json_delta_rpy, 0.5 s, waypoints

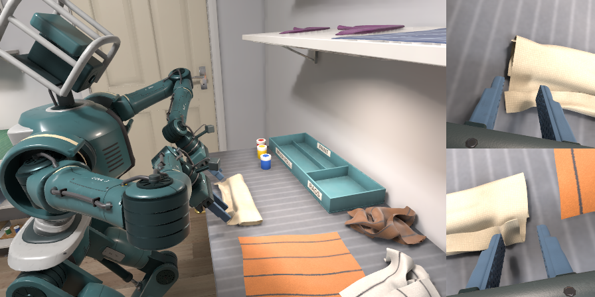R 400 -136 46, 60 1 -80, 0 -100 -1, 38. L 412 85 48, 61 -1 -80, 0 -100 1, 38. Base. Camera 345 -774 498, 9 92 -39, 99 -13 -7

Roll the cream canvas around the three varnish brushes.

{"right": {"position": {"x": -8.1, "y": -13.9, "z": 14.0}, "rotation": {"roll": 0.1, "pitch": 7.4, "yaw": 0.1}, "grip": 0.38}, "left": {"position": {"x": -9.9, "y": 13.9, "z": 13.2}, "rotation": {"roll": 0.1, "pitch": 7.7, "yaw": 0.0}, "grip": 0.38}, "base": {"forward": 0.0, "left": 0.1, "turn_left": 0.0}}
